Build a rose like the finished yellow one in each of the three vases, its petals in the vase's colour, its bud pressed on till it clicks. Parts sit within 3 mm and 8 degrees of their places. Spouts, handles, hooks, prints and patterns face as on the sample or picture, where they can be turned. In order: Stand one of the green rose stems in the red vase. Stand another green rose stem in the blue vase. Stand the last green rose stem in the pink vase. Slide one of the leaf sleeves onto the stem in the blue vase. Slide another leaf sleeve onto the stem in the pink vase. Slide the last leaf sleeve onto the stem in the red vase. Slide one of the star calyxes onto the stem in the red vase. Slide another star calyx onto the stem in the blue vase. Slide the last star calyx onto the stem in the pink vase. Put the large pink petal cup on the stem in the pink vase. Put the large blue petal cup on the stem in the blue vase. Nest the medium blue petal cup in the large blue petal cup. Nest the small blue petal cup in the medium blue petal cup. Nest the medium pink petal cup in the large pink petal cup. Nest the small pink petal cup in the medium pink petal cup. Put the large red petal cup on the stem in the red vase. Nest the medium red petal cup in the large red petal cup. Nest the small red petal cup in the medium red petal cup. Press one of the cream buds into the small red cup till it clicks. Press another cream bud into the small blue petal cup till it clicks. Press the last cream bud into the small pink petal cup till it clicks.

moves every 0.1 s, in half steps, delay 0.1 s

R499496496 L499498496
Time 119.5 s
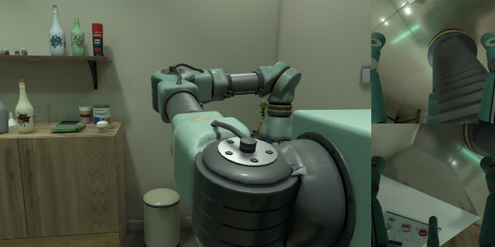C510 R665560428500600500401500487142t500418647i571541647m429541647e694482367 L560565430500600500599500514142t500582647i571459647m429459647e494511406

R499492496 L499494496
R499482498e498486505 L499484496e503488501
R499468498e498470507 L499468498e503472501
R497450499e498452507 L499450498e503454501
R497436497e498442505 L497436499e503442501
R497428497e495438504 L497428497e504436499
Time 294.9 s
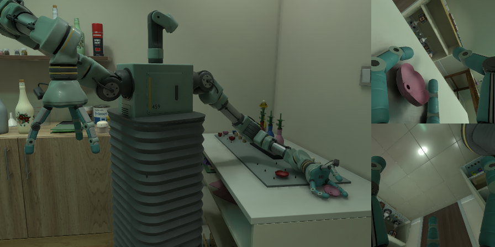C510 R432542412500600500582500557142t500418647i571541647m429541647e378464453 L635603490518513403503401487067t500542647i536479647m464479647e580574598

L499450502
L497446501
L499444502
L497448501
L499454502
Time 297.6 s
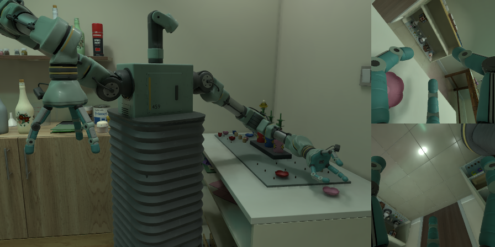C510 R432542412500600500582500557142t500418647i571541647m429541647e378464453 L635590492518518403503402483066t500541647i535479647m465479647e587562606

L498500503529502502500
L498500503529502502500
L499498506530502503500
L500498509529500502500
L500498509529500502500
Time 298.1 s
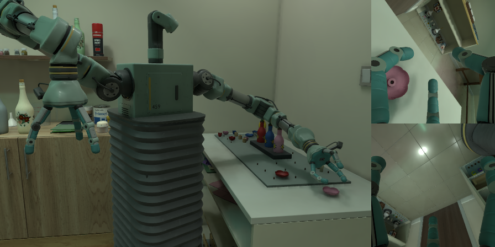C510 R433542412499600500582500557142t500418647i571541647m429541647e378464453 L635591493516536408504407464066t500541647i535479647m465479647e596544606

L500502509529500502500
L499502506528502504500e527422469
L501500507528502504500
L501500507530502503500e519440462
L501500507532502504500
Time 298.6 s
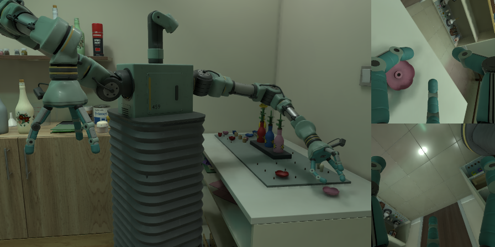C510 R432542412499600500582500557142t500418647i571541647m429541647e378465453 L635592494515553417506415447066t500541647i535479647m465479647e602527601

L502500505535500504500
L502502505535500504500
L502500505536500502500e512464459
L500500504535502504500
L498500503536502505500
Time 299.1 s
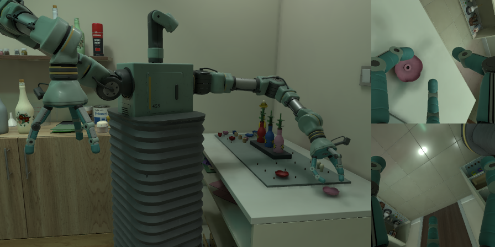C510 R433542412499600500582500557142t500418647i571541647m429541647e378464453 L635593495513571431507430429066t500541647i535479647m465479647e605518594

L498500503536504505500
L498500503538504506500
L499500502539504504500
L499500502538502506500
L499500502536502505500
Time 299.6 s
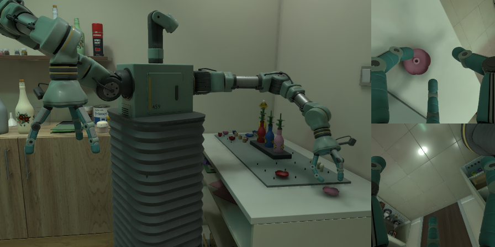C510 R433542412500600500582500557142t500418647i571541647m429541647e378464453 L635594497509587451507450414066t500541647i535479647m465479647e607512585

L501500503536502505500
L498502503536504505500
L498502503536504505500
L498502503534504505500
L499502502534502505500e493504427
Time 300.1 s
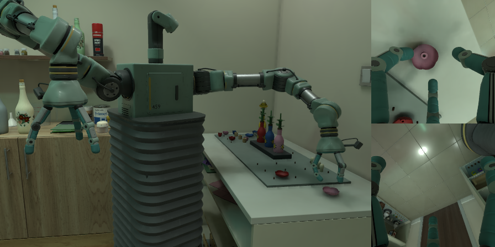C510 R432542412499600500582500557142t500418647i571541647m429541647e378464453 L636595498505596474507474404066t500541647i535479647m465479647e607508572

L499502502531502506500
L499504502529502505500
L498508503525502505500
L498508503519502504500
L498506503511502501500
